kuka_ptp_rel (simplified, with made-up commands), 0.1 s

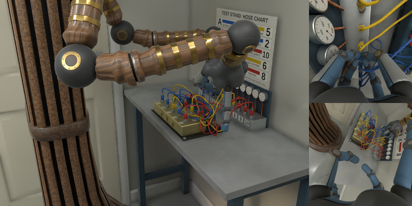R joints -37 -34 67 120 77 -100 8, 359 -366 1131, 19 68 -71, 96 -27 0, 18, tips 0 -18 162, 146 0 157, 0 19 163, -146 0 158. L joints -11 15 -9 77 0 -84 65, 662 59 927, 14 0 -99, -70 -70 -10, 9, tips 0 14 177, 14 1 177, 0 -15 177, -15 0 177. Torso joints 677. Camera -202 -1204 1485, 35 86 -38, 92 -39 -3

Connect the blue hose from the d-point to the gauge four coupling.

R: GRIP(18.2)
L: PTP_REL {A1 0.01, A2 -0.14, A3 0.01, A4 1.00, A5 -0.02, A6 -0.87, A7 -0.02}
L: GRIP(47.2)
L: SET_thumb({thumb_x 0.0, thumb_y 0.6, thumb_z -1.7})
L: SET_index({index_x 3.5, index_y -0.4, index_z -0.1})
L: SET_middle({middle_x -0.1, middle_y -4.8, middle_z 0.8})
L: SET_ring({ring_x -4.7, ring_y 0.8, ring_z 0.9})
